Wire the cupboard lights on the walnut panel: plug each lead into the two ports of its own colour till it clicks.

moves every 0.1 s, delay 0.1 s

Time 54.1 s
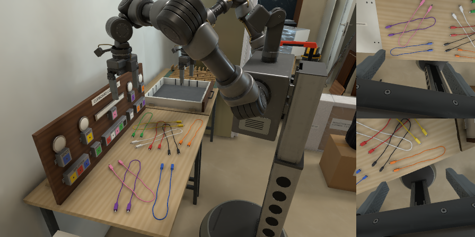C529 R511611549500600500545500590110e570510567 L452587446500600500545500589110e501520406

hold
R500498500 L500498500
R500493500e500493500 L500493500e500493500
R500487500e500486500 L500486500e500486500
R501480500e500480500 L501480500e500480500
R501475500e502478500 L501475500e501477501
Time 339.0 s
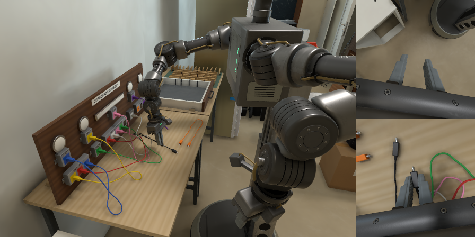C529 R477674493514599494458500409012e484576546 L538623339489597523591500541032e603534333

R496463516497525494500
R496469518496530494500
R496472519495532495500
R495473520495533496500
R495474519495533496500
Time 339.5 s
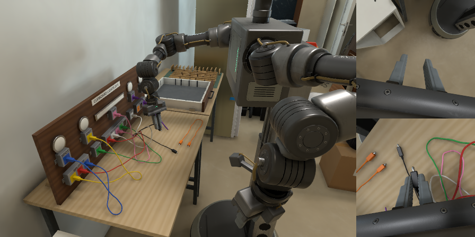C529 R474657501516596479421500439012e484569567 L538623339489597523591500541032e602534332

R496474519494534496500
R495476519494534497500e516497546
R492480520495534499500e517497542
R489486520496535500500e517502535
R486492520496536500500e517503531
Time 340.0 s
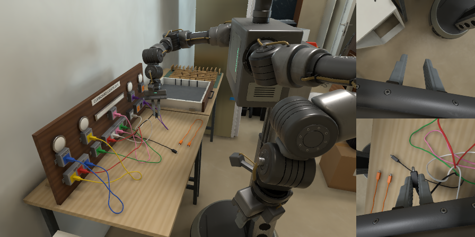C529 R471645511501593463400500495012e492568590 L538623339489597523591500541032e603535333

R484497520497536500500e515506524
R482500520498536500500e512506518
R481501519498536501500e510506514
R480503518498536502500e507505509
R479507515498535502500 L500500500
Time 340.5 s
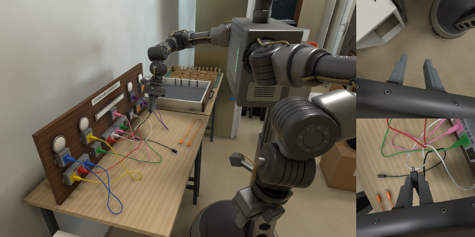C529 R463644522477591466417500556012e500571602 L538623339489597523591500541032e603534333

R476510512497535503500
R474514509497534503500
R473517507498534503500
R472519506499534503500
R473521505500534502500e486512469
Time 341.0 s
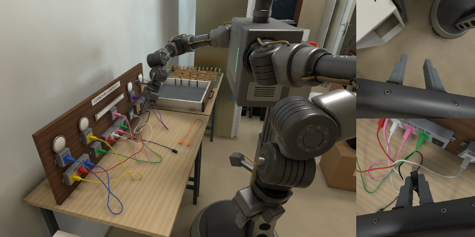C529 R450650527457588483465501593012e499577599 L538623339489597523591500541032e602534332

R475523506501533501500
R475524506501531501500
R478528505500526500500
R480530505500520500500
R485526505500513500500
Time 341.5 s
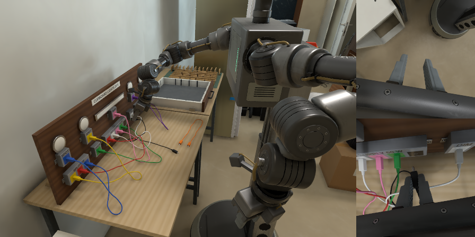C529 R437663530453588508517501599012e493585582 L538623339489597523591500541032e603534333

R490520503500508500500
R496511501
hold
R500500500
hold
hold
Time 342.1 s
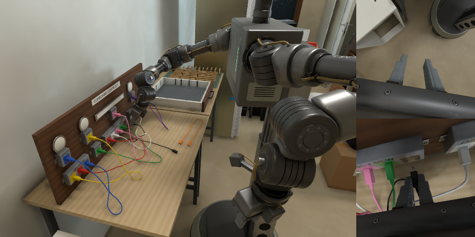C529 R434670532454588512527500596012e493589576 L538623339489597523591500541032e602534333

R497500501501500501500
R494499501
R492499502
R490499503e497495497
R489500503e497495497
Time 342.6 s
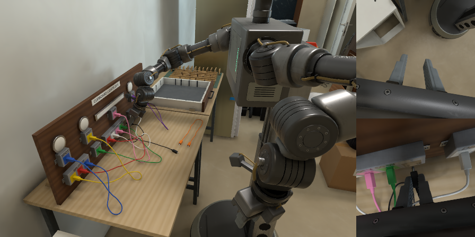C529 R431670532453587513527500596012e493589576 L538623339489597523591500541032e602534333

R488500503e497496496
R486500504
R484500505
R485500504
hold
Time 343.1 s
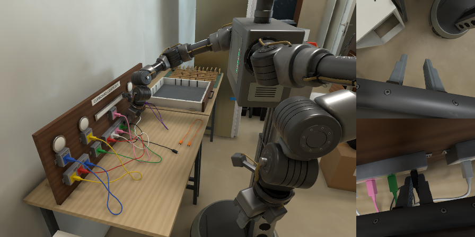C529 R428670533455588513526499597012e491587574 L539623339489597523591501541032e603534333

hold
R493501503
R497501502
R499501501
R501501500
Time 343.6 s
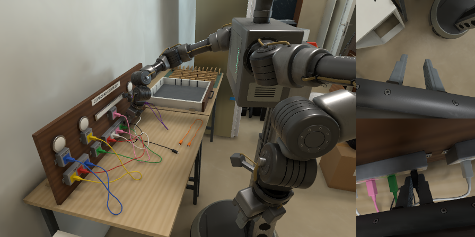C529 R428670533454588513527500596012e491588574 L538623339489597523591500541032e603534333

hold
R501500500
hold
hold
R501500500500500500520
hold
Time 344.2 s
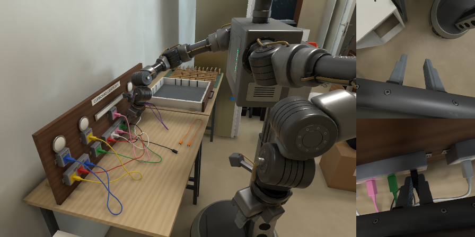C529 R428670533453587513527500596012e492588575 L538623339489597523591500541032e602534333

hold
hold
R502497500
R506491499499499498500
R513482497499495497500
